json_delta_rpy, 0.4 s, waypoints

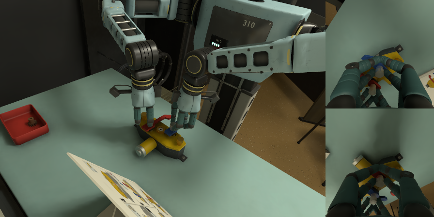R 433 -87 87, -6 6 -100, -68 -74 0, 0, tips 19 -6 127, 19 4 127, -19 16 131, -19 -15 131. L 363 5 88, 5 -6 -100, 68 74 -1, 0, tips 19 6 127, 19 -4 127, -19 -16 131, -19 15 131. Base. Camera 796 229 524, -65 -45 -62, -64 76 12

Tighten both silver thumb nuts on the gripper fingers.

{"right": {"position": {"x": -3.3, "y": -2.9, "z": 0.4}, "rotation": {"roll": 0.0, "pitch": 0.1, "yaw": -11.2}, "grip": 0.09, "thumb": {"thumb_x": 0.0, "thumb_y": -6.0, "thumb_z": 1.9}, "index": {"index_x": 0.0, "index_y": 6.8, "index_z": 1.7}, "middle": {"middle_x": 0.0, "middle_y": -7.8, "middle_z": -2.5}, "ring": {"ring_x": 0.0, "ring_y": 7.8, "ring_z": -3.0}}, "left": {"position": {"x": 2.7, "y": 2.6, "z": 0.6}, "rotation": {"roll": 0.1, "pitch": 0.1, "yaw": -11.6}, "grip": 0.11, "thumb": {"thumb_x": 0.0, "thumb_y": 8.5, "thumb_z": 3.2}, "index": {"index_x": 0.0, "index_y": -10.7, "index_z": 3.0}, "middle": {"middle_x": 0.0, "middle_y": 3.6, "middle_z": -0.9}, "ring": {"ring_x": 0.0, "ring_y": -3.8, "ring_z": -0.9}}}
